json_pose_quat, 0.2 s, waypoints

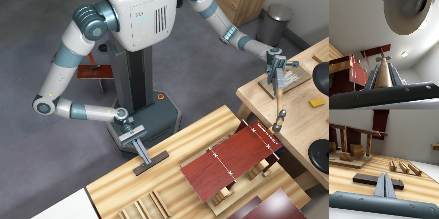R 517 -260 834, 98 1 -18, 1 -100 3, 3. L 638 297 1136, 66 -71 25, -24 12 96, 32. Base. Camera 897 -455 1987, -43 31 -85, 54 84 3
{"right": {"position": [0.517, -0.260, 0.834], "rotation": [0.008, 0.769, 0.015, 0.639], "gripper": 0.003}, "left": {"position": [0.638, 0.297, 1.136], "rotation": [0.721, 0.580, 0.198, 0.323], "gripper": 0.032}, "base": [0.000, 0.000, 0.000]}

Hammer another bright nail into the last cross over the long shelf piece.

{"right": {"position": [0.517, -0.260, 0.842], "rotation": [0.008, 0.770, 0.015, 0.638], "gripper": 0.005}, "left": {"position": [0.633, 0.299, 1.141], "rotation": [0.731, 0.571, 0.194, 0.318], "gripper": 0.022}}
